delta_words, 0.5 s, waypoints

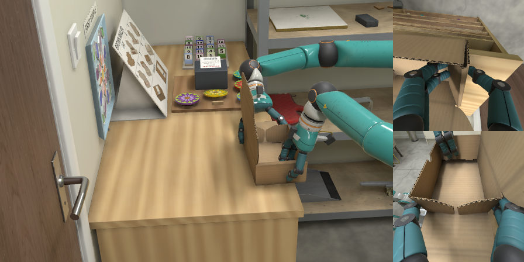R 171 766 1350, 11 55 -83, -99 -1 -14, 126, tips 0 -79 143, 12 73 146, -12 69 147. L 212 765 1155, -31 95 8, 7 11 -99, 32, tips 0 24 146, 12 -27 147, -12 -24 147. Base. Camera 801, -2 48 88, 100 4 0

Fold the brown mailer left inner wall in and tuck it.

R right 0 tipaway 0 close 9t500524507i500489503m500473504 L left 3 up 8 away 1 tipaway 2 cw 2 tipright 1 close 1t500499500i500501500m500502499 B500500500
